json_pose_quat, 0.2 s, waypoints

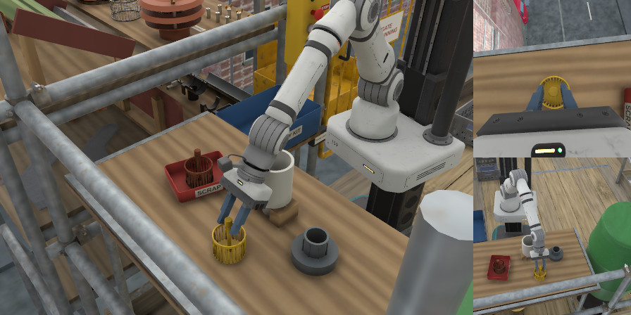R 718 212 114, 51 7 -86, 15 -99 0, 33. Camera 1071 851 866, -40 -68 -61, -86 52 -1
{"arm": {"position": [0.718, 0.212, 0.114], "rotation": [0.018, -0.961, -0.075, -0.266], "gripper": 0.033}}

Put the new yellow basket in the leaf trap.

{"arm": {"position": [0.719, 0.211, 0.111]}}
